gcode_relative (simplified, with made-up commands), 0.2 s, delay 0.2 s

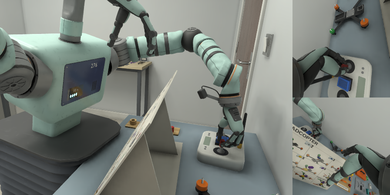R 358 -113 357, -8 0 -100, 100 0 -8, 81, tips 13 -10 103, 18 89 104, 3 90 105. L 564 105 72, -28 19 -94, -79 51 34, 7, tips 15 -27 104, 20 -46 105, 5 -48 105. Base. Camera 592 -529 402, -40 86 -32, 90 43 4

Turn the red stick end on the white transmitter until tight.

T2 G91 G1 X-0.9 Y-0.1 Z-0.1 A0.2 B-0.2 C-22.9 S0.0
